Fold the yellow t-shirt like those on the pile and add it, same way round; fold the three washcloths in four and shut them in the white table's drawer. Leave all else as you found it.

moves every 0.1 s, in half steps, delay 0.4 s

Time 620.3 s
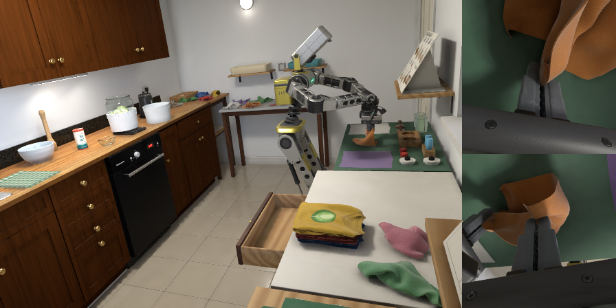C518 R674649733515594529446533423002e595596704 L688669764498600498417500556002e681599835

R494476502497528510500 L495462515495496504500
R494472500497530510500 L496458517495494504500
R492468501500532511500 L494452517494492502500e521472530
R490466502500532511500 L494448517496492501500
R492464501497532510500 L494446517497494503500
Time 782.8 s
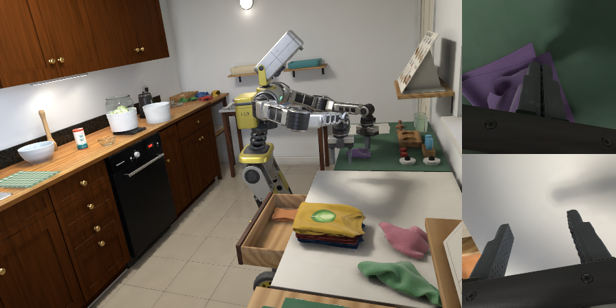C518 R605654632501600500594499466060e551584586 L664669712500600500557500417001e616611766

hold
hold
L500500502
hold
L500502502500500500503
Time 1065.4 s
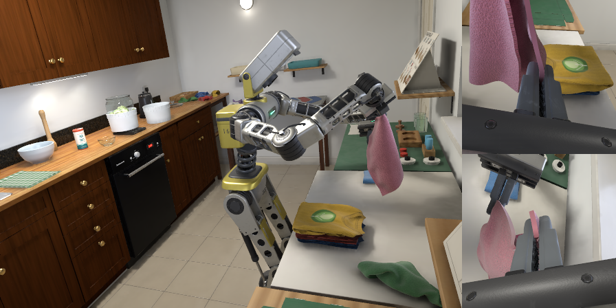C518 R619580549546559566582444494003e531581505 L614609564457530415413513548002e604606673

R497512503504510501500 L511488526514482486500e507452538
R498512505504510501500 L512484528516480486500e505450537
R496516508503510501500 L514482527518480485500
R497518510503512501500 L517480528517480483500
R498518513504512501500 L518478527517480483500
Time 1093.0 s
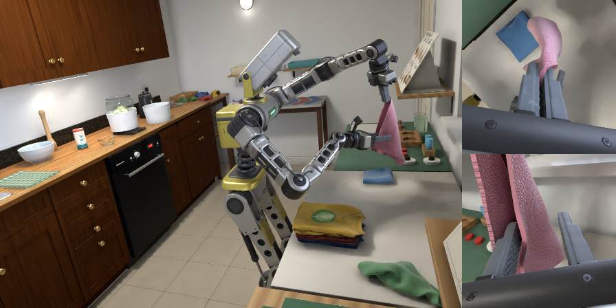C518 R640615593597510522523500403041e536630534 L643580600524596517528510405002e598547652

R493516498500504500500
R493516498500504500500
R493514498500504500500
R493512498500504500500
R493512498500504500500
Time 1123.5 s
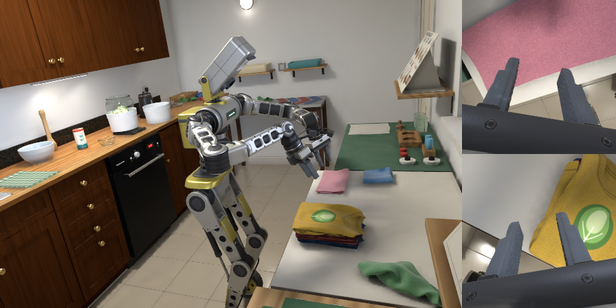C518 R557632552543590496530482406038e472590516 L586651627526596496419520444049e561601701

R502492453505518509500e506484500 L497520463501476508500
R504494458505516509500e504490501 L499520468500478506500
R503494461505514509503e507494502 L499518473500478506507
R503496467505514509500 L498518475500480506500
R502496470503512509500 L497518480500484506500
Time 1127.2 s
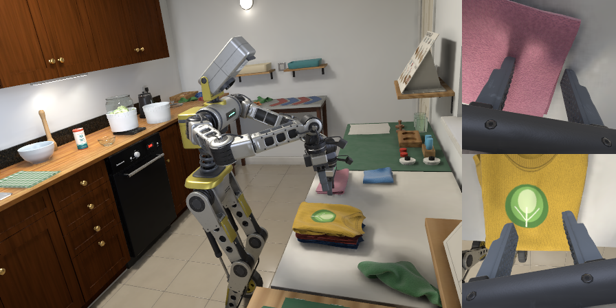C518 R559627518514599499489500401050e480584518 L584674603504600508462509408051e552609663

L504508511506500498500
L503508509506500500495
L504508511506500500500
L503508509506500498495
L505508513508498497500
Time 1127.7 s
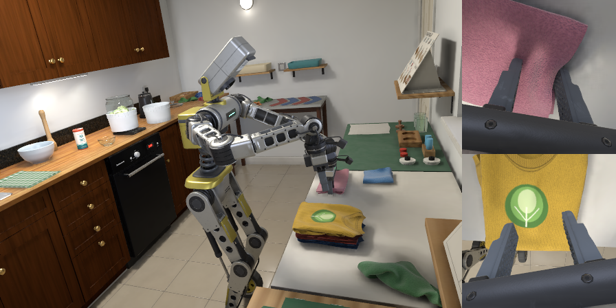C518 R559627518514599499489500401050e480584518 L585674604505599510462512408037e553609663

L504508511508498497495
L505506513508500497500
L504506511506500498495
L504508511
L503508509502500499494
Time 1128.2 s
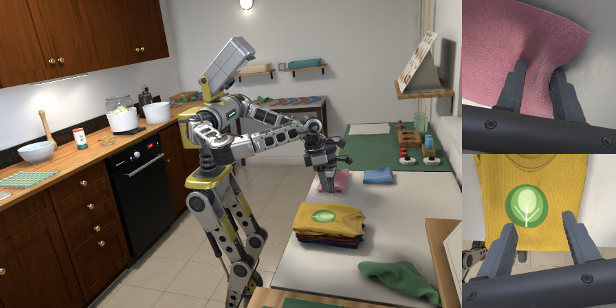C518 R559627518514599499489500401050e480584518 L585674605507599515462516409027e552608662

L503508509
L503510509502500499492
L503508509502500499492
L500512506501500502495
L499512504501500502495
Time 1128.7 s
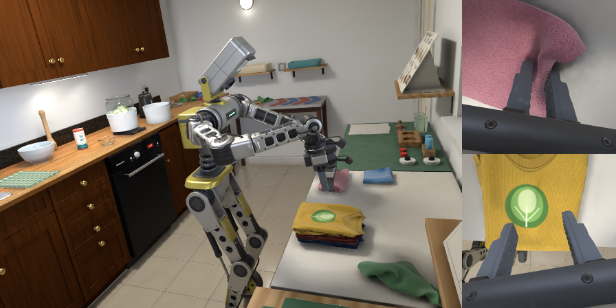C518 R559627518514599499489500401050e480584518 L586674607508598518462520410015e552608662

L499512503
L498510501
hold
hold
L499506503499500503500
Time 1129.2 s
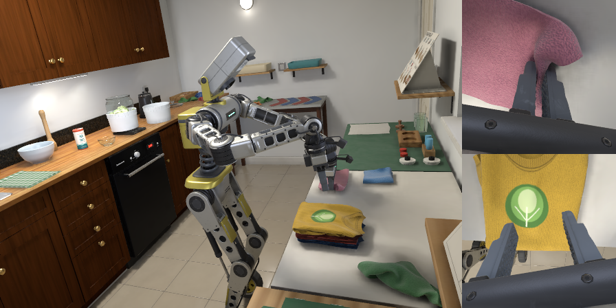C518 R559627518514599498489500401050e480584518 L586673608509598519463521410008e553608663

L499500504497498503500
L500494506497498503500
L498490507497500503500
L501484508495498504500
L503480509492498503500
L507478513492498503500
L505478515491500503500
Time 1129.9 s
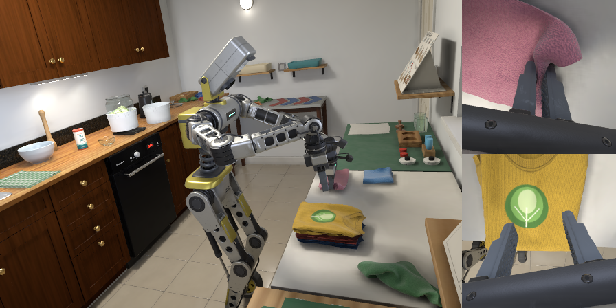C518 R559627518514599499489500401050e480584518 L587672609507598518463519409007e553608664

L507476521491500505500
L509476524489500506500
L511476524489500504500
L509480526489500504500
L509482526487500505500
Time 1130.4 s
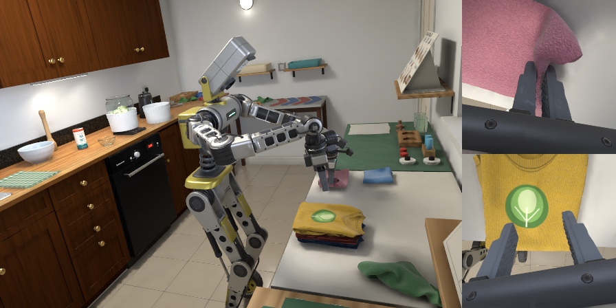C518 R559627518514599499489500401050e480584518 L588667612505599511463512408007e556607672

L511484524485500505500
L511486524486500507500
L508488523486500507500
L507492521487500505500
L507494519489500504500
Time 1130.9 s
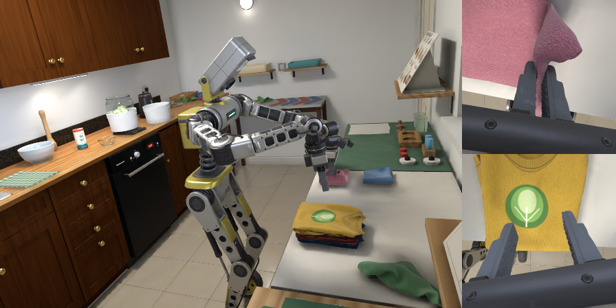C518 R559627518514599499489500401050e480584518 L590661619500600501463501407007e559607683

L505494515491500503500
L505496513492500503500
L505498513492500503500
L506498511492500503500
hold
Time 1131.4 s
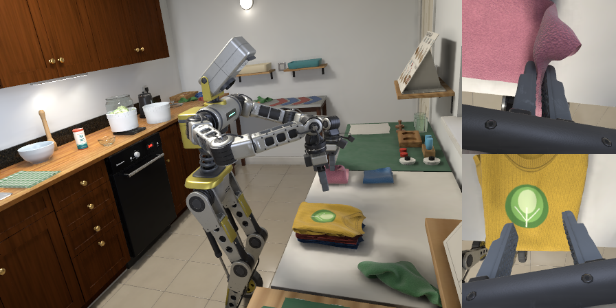C518 R559627518514599499489500401050e480584518 L593658624495599489463488408007e559608693

L501500502
hold
hold
hold
L501500504496498501500
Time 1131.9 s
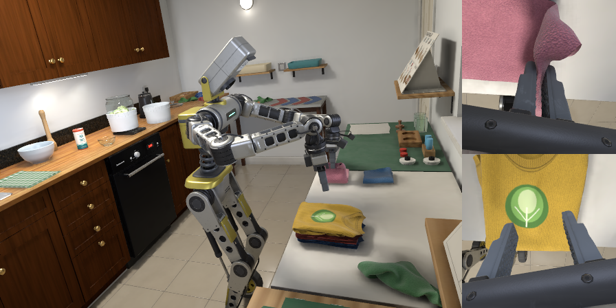C518 R559627518514599499489500401050e480584518 L594657627493598484464482409007e559608697

L503502509492498503500
L505502513491500503500
L505502513489500504500
L505504515487500507500
L509506518487500507500
L510506522485500505500e492502531
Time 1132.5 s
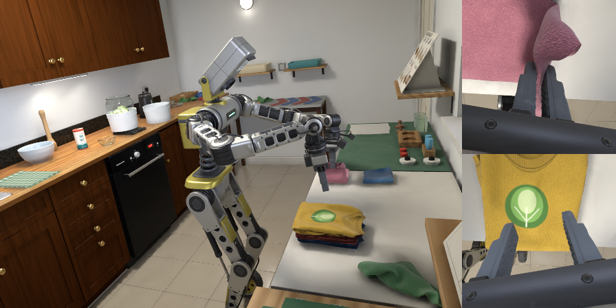C518 R559627518514599499489500401050e480584518 L594657628493598481465480409007e558609699

L509508524481500507500
L509510526479500507500
L511512526479500507500
L509514526479500507500
L509514526479498507500
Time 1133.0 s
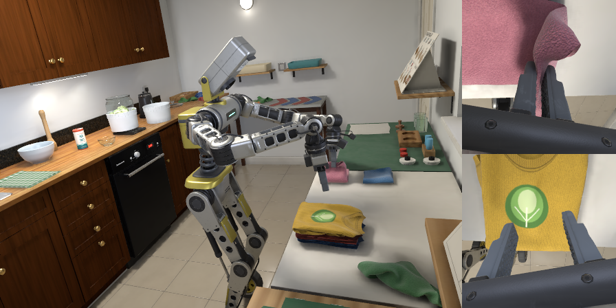C518 R559627518514599499489500401050e480584518 L596658632488595472465470411007e557610705

L509516524481498507500
L507516521481500507500
L507516519483500506500
L506516517485500505500
L505514515487500505500
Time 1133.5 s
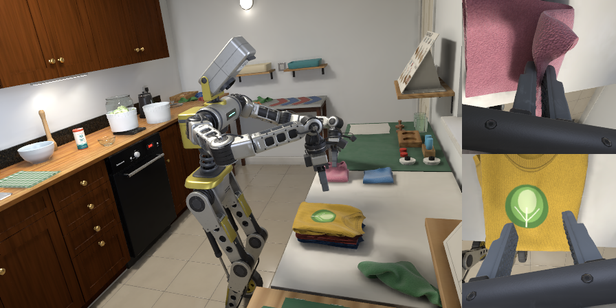C518 R559627518514599499489500401050e480584518 L599661640482588455468452418007e553613712

L504512511489500504500
L503510509491500503500
L503508508492500503500
L501506504
hold
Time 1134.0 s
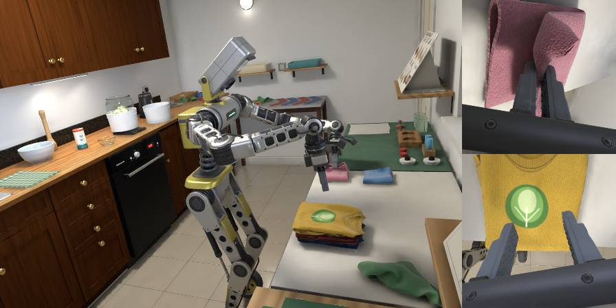C518 R559627518514599499489500401050e480584518 L601666645477578442472437427007e551616713

hold
L500500500498500501500
hold
hold
L500500500494500502500
L500500500491500503500
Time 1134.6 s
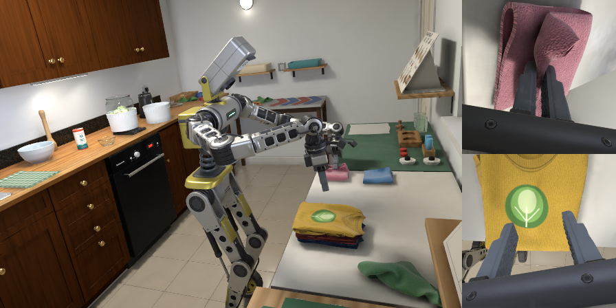C518 R559627518514599499489500401050e480584518 L602668647476575438473433430007e551617713

L501502502486500507500
L501504504481502507500
L501504504479502507500
L501502502479500507500
L501500502483500506500
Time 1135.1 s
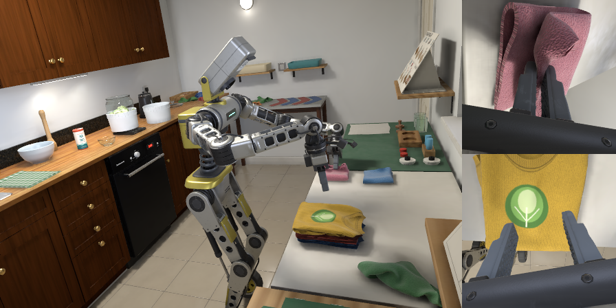C518 R559627518514599499489500401050e480584518 L602668647475572435474431433007e550617712

L501502502487500505500
hold
hold
hold
hold
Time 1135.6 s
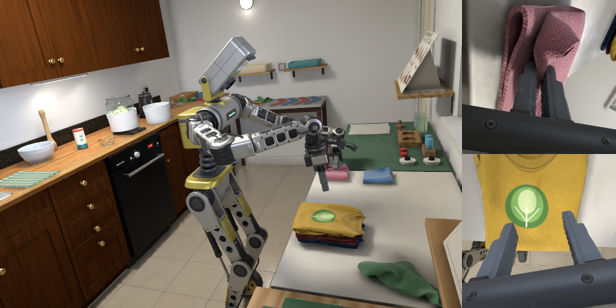C518 R559627518514599499489500401050e480584518 L602668648470559425478419445007e551619708

L499496498500500500509
L499494496500500500515
L498494501
L498494507
L499498515
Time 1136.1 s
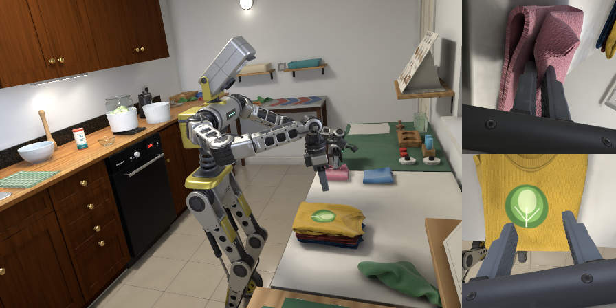C518 R559627518514599499489500401050e480584518 L602668648469556423479417448007e551619707

L501502521
L501504525
L502504529
L501504532
L501500532
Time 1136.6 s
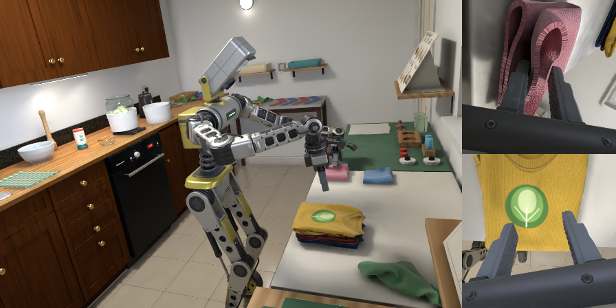C518 R559627518514599499489500401050e480584518 L602667649469556423479417448022e551619709

L500496530
L501490527
L502478523
L500464519
L499450515
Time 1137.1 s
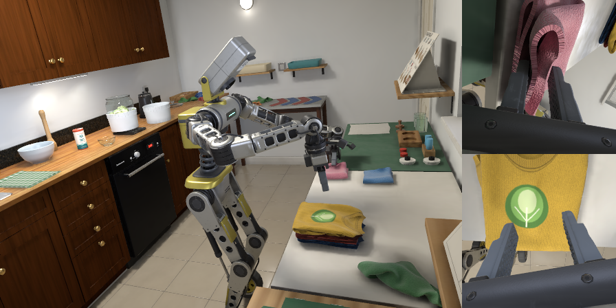C518 R559627518514599499489500401050e480584518 L602668658469556423479417448022e550618711

L500446511e499480532
L499466504e502484518
L501488502e501494504
Le502500499
hold
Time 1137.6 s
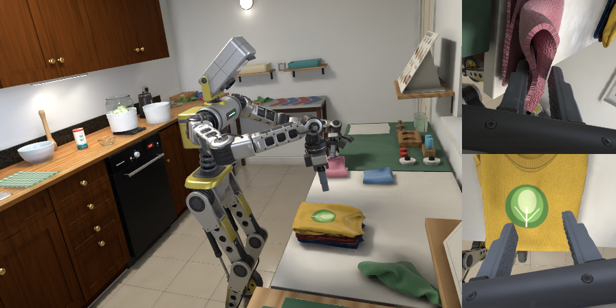C518 R559627518514599499489500401050e480584518 L602659663470556423479417448022e549616717

L500500500
hold
hold
hold
hold
L500504500
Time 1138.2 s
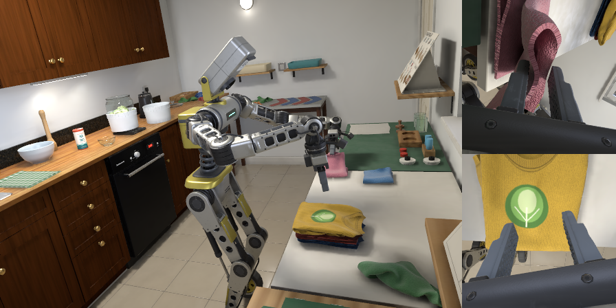C518 R559627518514599499489500401050e480584518 L602656664469556423479417448022e549614720

L500510500500500500490
L500514500500500500490
L501512502500500500490
L501508502500500500494
L500502500500500500494
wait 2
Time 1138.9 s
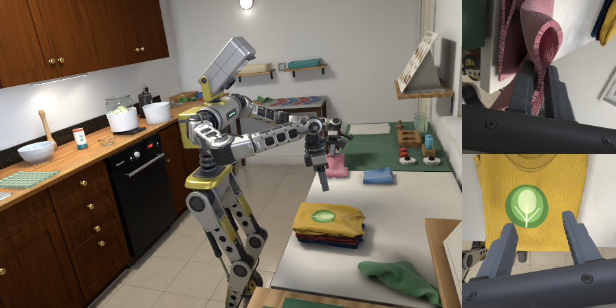C518 R559627518514599499489500401050e480584518 L602658664469556423479417448011e549615719

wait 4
L500492494504500499500
L498484488509500497500
L497478484511500496500
L497476484511500496500
L498474482513500495500
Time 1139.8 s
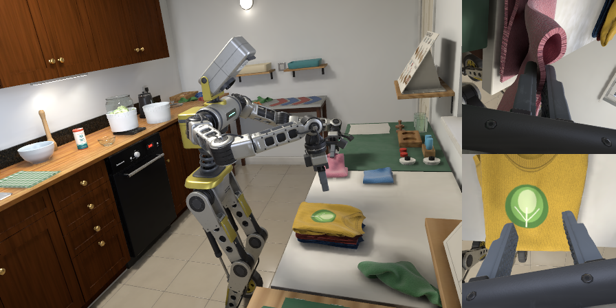C518 R559627518514599499489500401050e480584518 L602658664469556423479417448007e549615719

L496474476515500495500
L495474474519500493500
L494476472521500493500
L495482468523500492500
L492488467524500491500
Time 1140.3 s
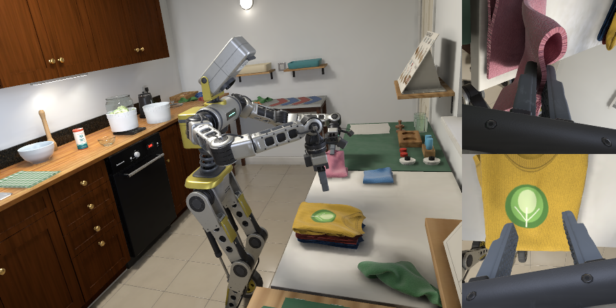C518 R559627518514599499489500401050e480584518 L602653660472564429476423440007e549613722

L492488465524500491500
L492490465524500491500
L492494465526500489500
L492496467526500489500
L490500467523500492500
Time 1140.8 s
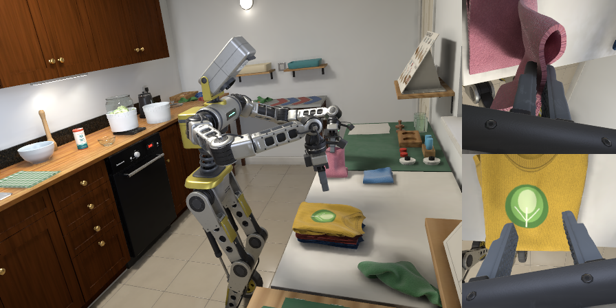C518 R559627518514599499489500401050e480584518 L600648652476577441472437428007e551609721

L491506469521500493500
L490514472519502493500
L491518474517500494500
L492522477515500495500
L493522479513500495500
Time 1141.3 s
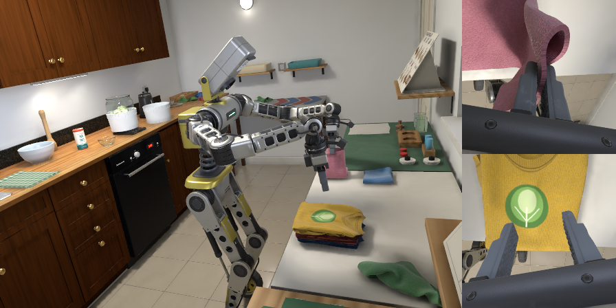C518 R559627518514599498489500401050e480584518 L598646642485592463467460415006e556606714

L496520482511500496500
L497516486509500497500
L497510492506500498500
hold
hold
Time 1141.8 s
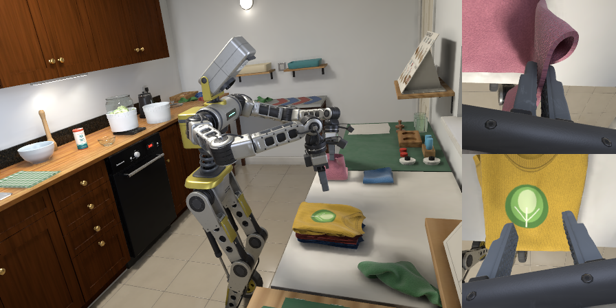C518 R559627518514599498489500401050e480584518 L595651635490597477464475410006e558607706

hold
hold
hold
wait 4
L501502504498500501500
L503506508494500502500
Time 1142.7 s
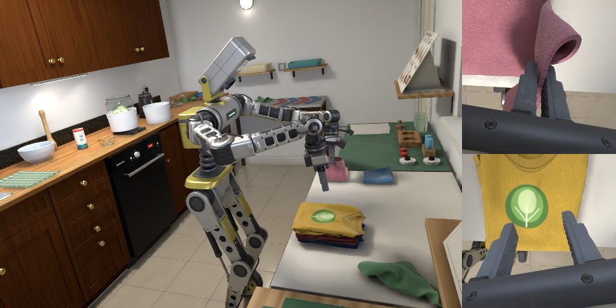C518 R559627518514599499489500401050e480584518 L595653633492598481464479409006e558607703

L504508511492500503500
L505508515491500503500
L506510517489500504500
L506512517487500505500
L507516521485500505500
L508516523483500506500
